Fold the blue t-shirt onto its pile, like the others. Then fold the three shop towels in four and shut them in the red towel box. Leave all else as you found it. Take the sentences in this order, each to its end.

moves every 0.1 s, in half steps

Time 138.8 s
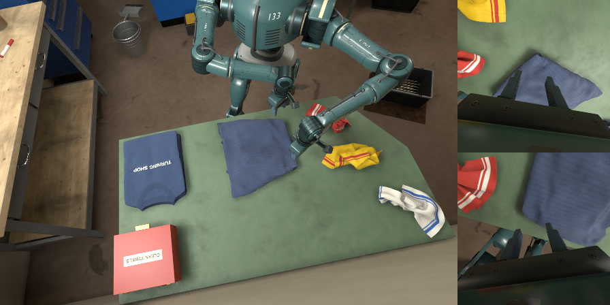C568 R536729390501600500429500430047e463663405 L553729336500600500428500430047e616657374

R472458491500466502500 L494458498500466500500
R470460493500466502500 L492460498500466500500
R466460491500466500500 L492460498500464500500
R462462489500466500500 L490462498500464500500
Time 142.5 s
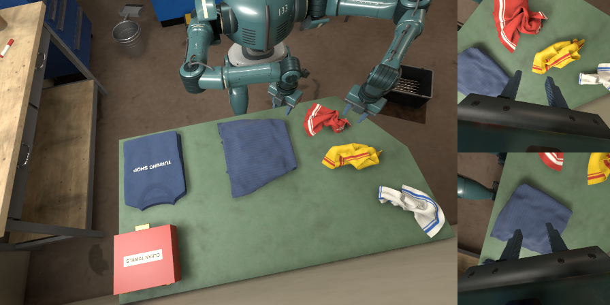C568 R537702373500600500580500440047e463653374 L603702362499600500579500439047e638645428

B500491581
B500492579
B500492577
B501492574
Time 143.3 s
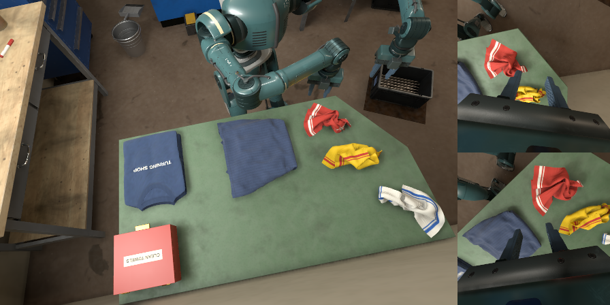C568 R571702389500600500598500478047e505653358 L635702405499600500597500478047e639645483

B500495547
B500496540
B500496532
B500497524
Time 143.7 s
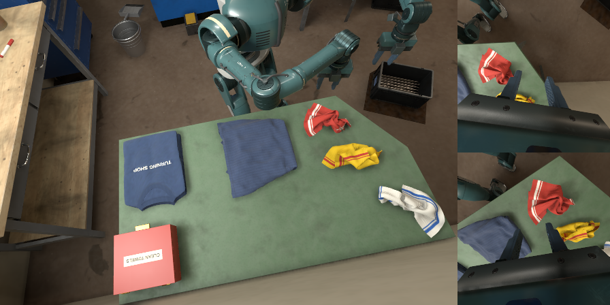C568 R581702397500600500600500493047e517653357 L641702423499600500600500492047e634645498

B500498515
B500499507
hold
hold
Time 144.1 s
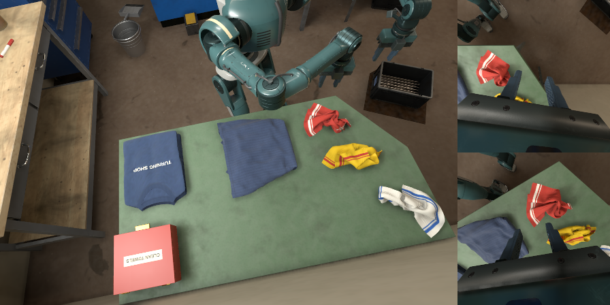C568 R582702399500600500600500496047e520653357 L642702427500600500600500495047e633645501

R496502490 L484502492
R494506478500498500500 L466506485500498500500
R487512462500496500500 L441512473500496500500
R483516450500496500500 L425516466500494500500
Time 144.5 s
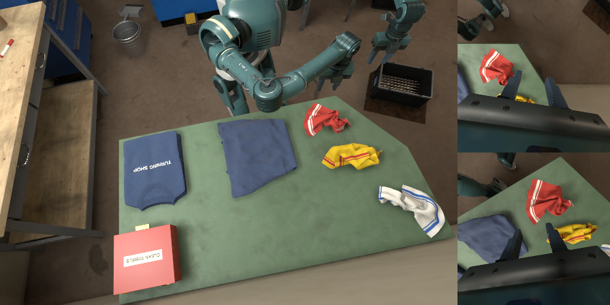C568 R581703394500600500600500497047e517654354 L635703423500600500600500497047e633645498

R481520446500494500500 L419520464500494500500e495492458
R481522448500494500500 L419522464500494500500
R481524448500496500500 L421524466
R481526448500496500500 L421526466500496500500
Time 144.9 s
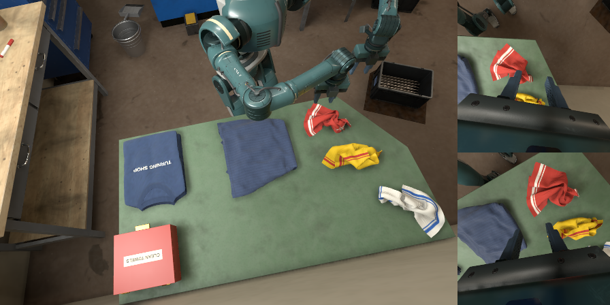C568 R576708383500600500600500501047e509657350 L617708415500600500600500501047e632644488

R479528450500494502500 L421528468500494500500
R477528451498494500500 L423528468500494500500e485498442
R477530451498496500500 L423530470500494500500e483498442
R477532451500496500500 L423530470500494500500e481504440
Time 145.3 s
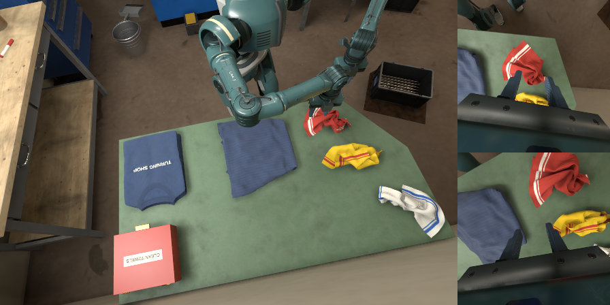C568 R572713373500600500600500505047e501661346 L602713409500600500600500505047e629644475

R477532451500494500500 L425532472500496500500e477508439
R477534451500494500500 L425534472500496500500
R475534453500496500500 L425534474498496500500
R475536455500496500500 L425534474498494500500
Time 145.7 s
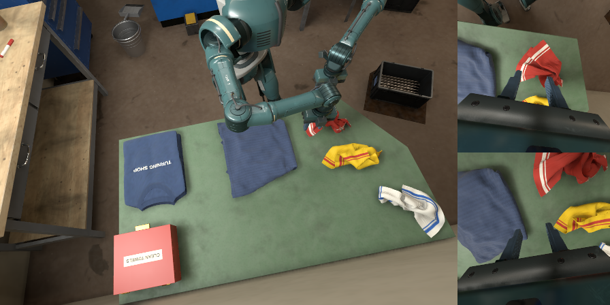C568 R566721361500600500600500509047e493664344 L582721402501600500600499509047e623647461

R473540455500496502500 L427538474
R473542453500496500500 L429542476500496500500e461518441
R473544455500496500500 L427546476500496502500e457518443
R471546455498494500500 L427546476500496500500e455528445
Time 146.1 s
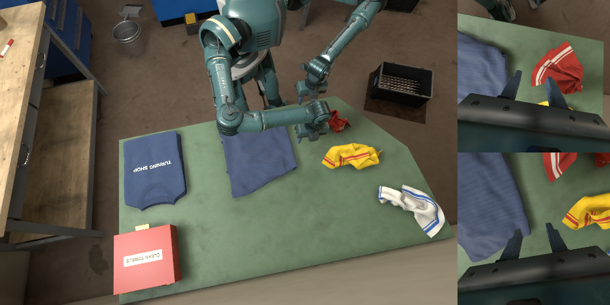C568 R561730351500600501599500512047e486668343 L566731396500600500599500512047e614651448

R471550457 L429550478500496500500e455536449
R471552457500496500500 L432552480498494500500e453536453
R469556457500494500500 L432554480e445536453
R469554459 L434554479500496500500e443536457
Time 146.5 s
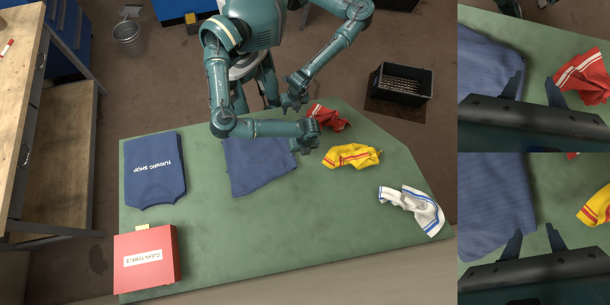C568 R554742341500600500599500516047e480673343 L550742391501600500599499516047e602659437

R475544469500496500500 L448542485500496502500
R484530478 L466528491
R492514490 L484514496
L494504498
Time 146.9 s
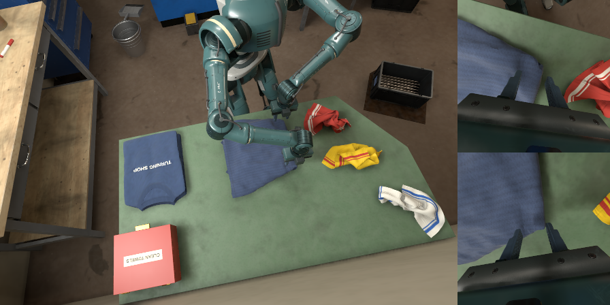C568 R550749336500600500598500518047e478675343 L542749389500600500598500518047e595664433

R500500500
L500500500
hold
R502506500 L502506500
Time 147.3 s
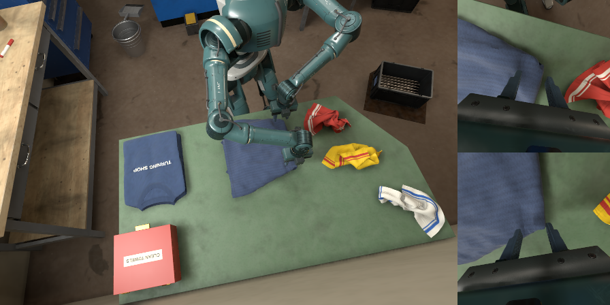C568 R550749336500600500598500518047e478675343 L542749389500600500598500518047e595664432

R502512500 L502514500
R502522500 L502522500
R504528498 L502528500
R504530498 L502532498
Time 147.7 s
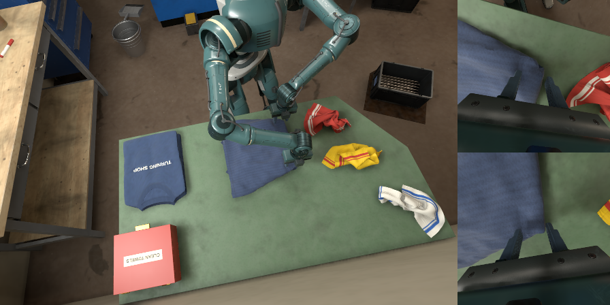C568 R551754336500600500598500518047e479677343 L542755389500600500598500518047e595667432

R504530498 L502532498
R504530498 L502532500
R504530500 L504530500
R502524500 L502522500
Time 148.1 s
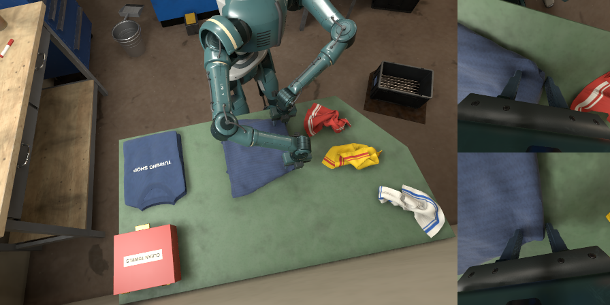C568 R552761335500600500598500518047e481680344 L543761389500600500598500518047e594672432

R502516500 L502516498
hold
R500506500
R500508500500500500500 L502504500500500498497
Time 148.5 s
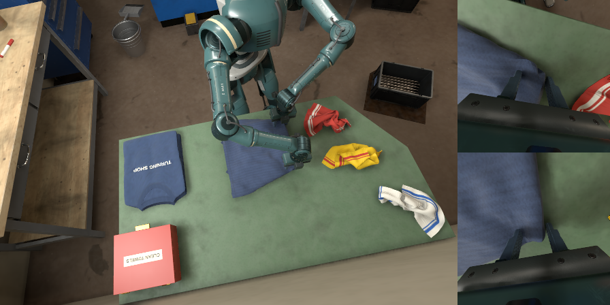C568 R552762335500600500598500518047e482681344 L543762389500600500598500518047e594673432

hold
hold
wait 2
R500506500500500498493 L500502500500500500494
R498506498500500498486 L500502500500500500490
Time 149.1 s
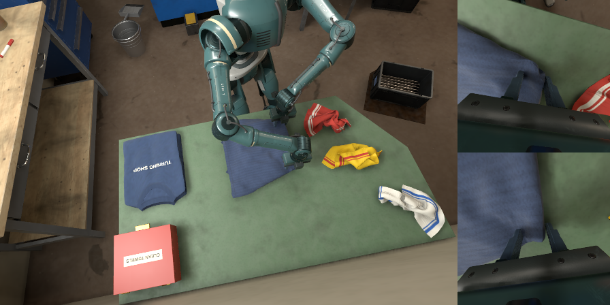C568 R552762335500600500598500518042e482681344 L542762389499600500598501518038e594673432

L500504500500498498493
R498506500500500500490 L498504500502498498490
R496506500500500500490
R496506500502500498493 L498504500500500500493
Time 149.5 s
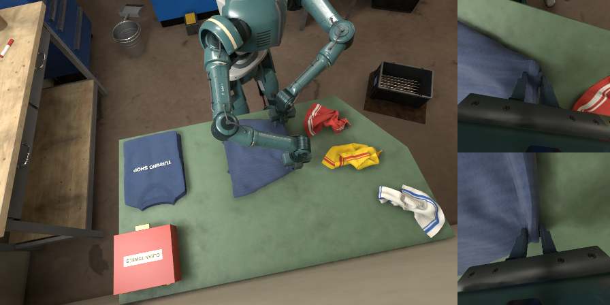C568 R551762335499600500598501518024e482681344 L542763389500600500598500518025e593673432

hold
R494508498500500500493 L498504500500502498493
L496502500
R494508500500500500494 L496504500502500500494
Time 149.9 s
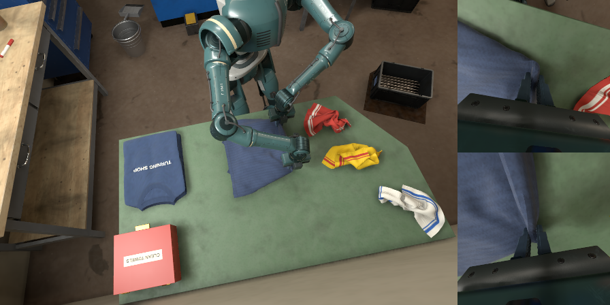C568 R551761335500600500598500518012e481681344 L541762388500600499598500518012e593673432

R492508500500500500494 L496504500502500500494
R492508498 L496504500
hold
hold
